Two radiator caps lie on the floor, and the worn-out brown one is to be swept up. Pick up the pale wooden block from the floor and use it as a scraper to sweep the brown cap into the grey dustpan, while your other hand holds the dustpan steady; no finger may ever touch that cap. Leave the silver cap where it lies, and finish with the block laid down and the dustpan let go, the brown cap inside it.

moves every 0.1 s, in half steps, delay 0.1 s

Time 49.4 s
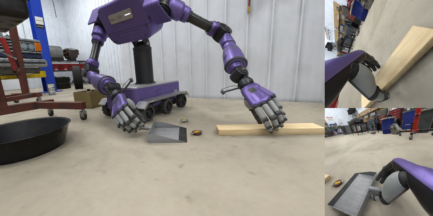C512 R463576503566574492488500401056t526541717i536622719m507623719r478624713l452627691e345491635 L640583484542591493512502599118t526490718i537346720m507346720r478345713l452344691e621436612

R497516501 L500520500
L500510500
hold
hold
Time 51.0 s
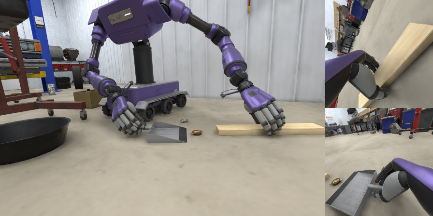C512 R463579503566574492488500401029t527553717i536607719m507609719r478607713l452610691e346491634 L640587484542591493512502599092t526478718i537359720m507362720r479361713l452359691e619439612

Rt500504500i500495500m500495500r500495500l500495500 Lt500496500i500505500r500505500l500506500
Rt499504500i500495500m500495500r500495500l500495500 Lt500495500i500505500r500505500l500506500
Rt499500500i500495500m500495500r500495500l500495500 Lt500495500i500501500r499500500l500506500
Ri501500500m500495500r500495500l500495500 Lt500494499i500504499m500502499r500501500l500498500
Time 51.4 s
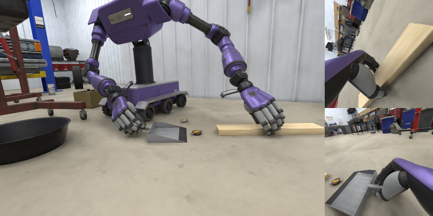C512 R463579503566574492488500401020t526557718i536601720m507603719r478600713l452604691e346491634 L640587484542591493512502599087t526474718i537362720m507361719r478366713l452366691e619439613

Rt500502500i500498500m499500500 Lt501480497i500511498m500506499r500503499
Rt501516496i500492497m500498498 Lt502467494i500519497m500510498r500505499
Rt503529491i499485495m500495497 Lt503464493i499520497m500511498r500505499
Rt504538486i499480492m501491496 Lt502463493i499522497m500513498l500501500
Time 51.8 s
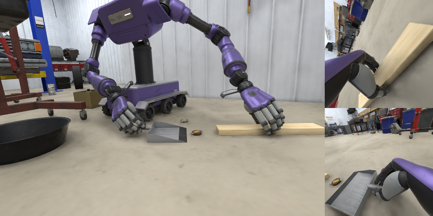C512 R463579503566574492488500401017t526558718i537600720m507602719r478596713l452600691e346491634 L640587484542590493512502599083t526472717i537363719m507362719r478367712l452364691e619440613

Rt504536487 Lr501505500l500502500
Ri498479492m500490496r500499500
hold
hold
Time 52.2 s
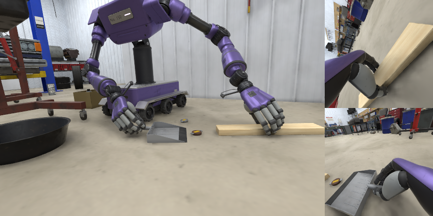C512 R463579503566574491487500401015t526560717i537600720m507602719r478596713l452600691e346491635 L640587484542590492513502599083t526472717i537363719m507362719r478367713l452365691e619440613

R502494501501500503500 L502496496
R504490502 L504492495
R506486501500500504500 L507490490
R506486501502500505500 L508490486500498500500
